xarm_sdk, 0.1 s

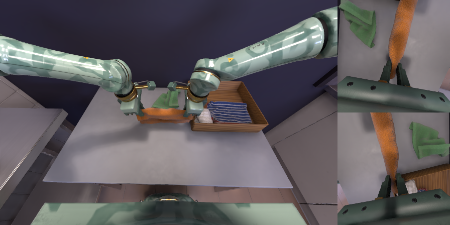R 454 -75 953, 16 14 -98, 99 -1 16, 17. L 457 118 954, 17 -15 -97, -99 0 -17, 16. Base. Head 0 52. Camera 153 0 1337, 62 0 -79, 0 -100 0
right.set_servo_cartesian([454.0, -74.5, 953.3, 170.4, -7.8, 91.0])
right.set_gripper_position(129)
left.set_servo_cartesian([457.4, 118.4, 953.7, -170.2, -8.7, -91.4])
left.set_gripper_position(124)
base.move(0.0, 0.0, 0.0)
head.move(0.0, 52.0)

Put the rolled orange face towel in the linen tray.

right.set_servo_cartesian([459.7, -77.6, 980.7, 166.4, -8.2, 91.6])
right.set_gripper_position(127)
left.set_servo_cartesian([463.0, 114.4, 981.0, -165.7, -8.6, -92.1])
left.set_gripper_position(123)
head.move(0.1, 52.0)
